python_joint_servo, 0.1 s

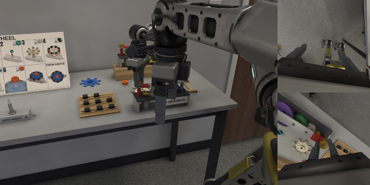R joints 102 24 -98 75 -78 90 58, 521 -113 126, 0 0 -100, 13 99 0, 28. L joints -11 129 37 119 133 -88 45, 317 251 257, 0 0 -100, 0 -100 0, 110. Torso joints 370. Base. Camera 214 725 542, 31 -83 -46, -94 -34 0
right.servo_j([1.785, 0.415, -1.710, 1.315, -1.367, 1.573, 1.014])
right.gripper.move(0.028)
left.servo_j([-0.198, 2.252, 0.647, 2.083, 2.328, -1.531, 0.794])
left.gripper.move(0.110)
torso.move(0.370)
base.move(0.000, 0.000, 0.000)

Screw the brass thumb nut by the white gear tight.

right.servo_j([1.796, 0.410, -1.730, 1.307, -1.352, 1.562, 1.478])
right.gripper.move(0.000)
left.servo_j([-0.200, 2.253, 0.647, 2.082, 2.328, -1.531, 0.793])
